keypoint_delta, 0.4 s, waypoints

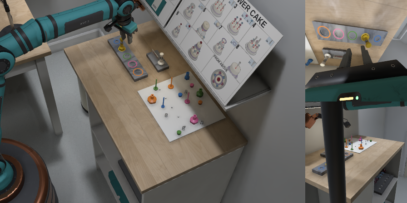R -62 1297 1355, 9 99 10, -76 0 64, 29. Camera 1415, 3 79 61, 100 -4 0

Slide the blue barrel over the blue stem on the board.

R600530379562474530581474548
